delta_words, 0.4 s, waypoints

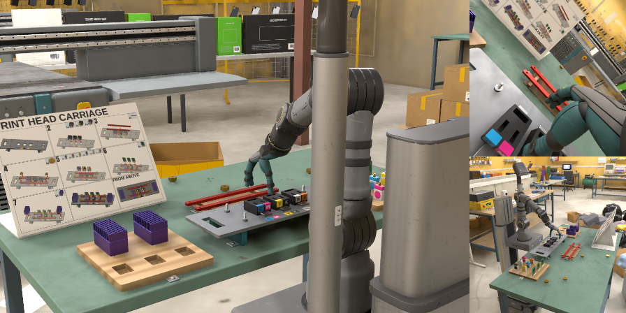R 58 471 1450, -1 100 0, -58 -1 81, 72, tips 12 -3 104, 20 82 105, 5 82 105. Base. Camera 1390, 0 26 97, 100 1 0

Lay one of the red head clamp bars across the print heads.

R left 15 up 2 away 67 cw 1 open 1t500499500i500501500m500500500 B500500500
